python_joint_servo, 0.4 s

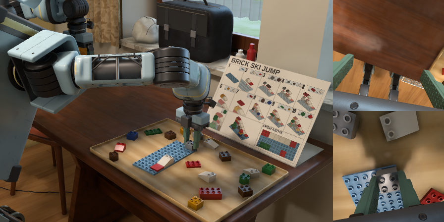R joints -43 118 46 93 98 -61 30, 500 -441 34, 0 0 -100, -7 -100 0, 30. L joints 130 19 -85 106 102 -96 87, 431 31 245, 0 0 -100, 0 -100 0, 110. Torso joints 378. Base. Camera -590 -1144 711, 74 55 -39, 60 -80 2
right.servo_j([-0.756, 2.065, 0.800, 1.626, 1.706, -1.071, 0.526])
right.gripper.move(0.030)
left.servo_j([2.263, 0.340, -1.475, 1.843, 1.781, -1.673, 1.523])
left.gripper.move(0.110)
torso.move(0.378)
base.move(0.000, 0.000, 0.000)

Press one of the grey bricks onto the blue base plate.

right.servo_j([-0.808, 2.069, 0.825, 1.608, 1.692, -1.052, 0.524])
right.gripper.move(0.000)
left.servo_j([2.261, 0.337, -1.477, 1.839, 1.780, -1.672, 1.521])
